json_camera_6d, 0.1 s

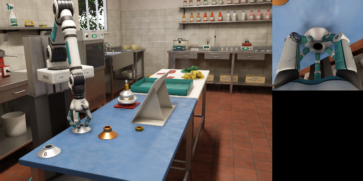R -308 186 1395, 2 97 24, -91 -8 40, 55, tips 0 -35 146, 34 -11 146, 21 29 147, -21 29 147, -34 -11 147. Base. Camera 543, -2 -97 -24
{"arm": {"position": [-0.308, 0.186, 1.395], "rotation": [-0.405, 0.228, -0.885, -0.914, -0.082, 0.397], "gripper": 0.055, "thumb": [0.000, -0.035, 0.146], "index": [0.034, -0.011, 0.146], "middle": [0.021, 0.029, 0.147], "ring": [-0.021, 0.029, 0.147], "little": [-0.034, -0.011, 0.147]}, "base": [0.000, 0.000, 0.000]}

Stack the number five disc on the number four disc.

{"arm": {"position": [-0.308, 0.189, 1.396], "rotation": [-0.405, 0.227, -0.886, -0.914, -0.080, 0.398], "gripper": 0.055, "thumb": [0.000, -0.035, 0.146], "index": [0.034, -0.011, 0.146], "middle": [0.021, 0.029, 0.147], "ring": [-0.021, 0.029, 0.147], "little": [-0.034, -0.011, 0.147]}, "base": [0.000, 0.000, 0.000]}
